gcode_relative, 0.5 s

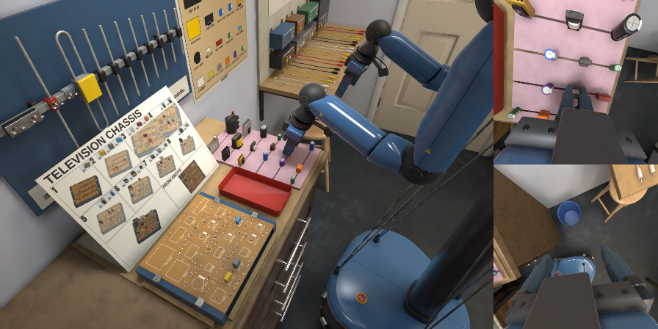R 456 -159 117, 30 0 -96, 0 -100 0, 94. L 469 192 43, 26 5 -97, 21 -98 1, 13. Base. Camera 64 842 707, 49 -53 -69, -76 -64 -4

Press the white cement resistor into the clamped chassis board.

T2 G91 G1 X-8.4 Y44.6 Z52.8 A0.0 B0.0 C0.0 S0.0
